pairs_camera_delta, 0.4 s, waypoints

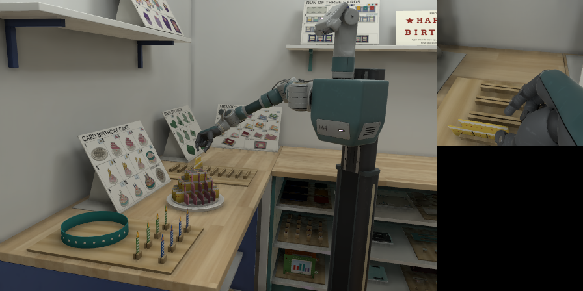R -83 18 1848, -24 88 -40, -93 -9 36, 11, tips 15 28 125, 16 65 126, 6 44 74, -10 40 66, -21 39 59. Base. Camera 504, 2 -98 -20

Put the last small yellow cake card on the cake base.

position x=-2 y=+0 z=-2 rotation rx=+0.1 ry=-0.1 rz=+0.0 grip=-1 thumb thumb_x=+0 thumb_y=+1 thumb_z=+0 index index_x=+0 index_y=+0 index_z=+0 middle middle_x=+0 middle_y=+0 middle_z=-1 ring ring_x=+0 ring_y=+0 ring_z=-1 little little_x=+0 little_y=+0 little_z=+0 | base forward=+0 left=+0 turn_left=+0.0
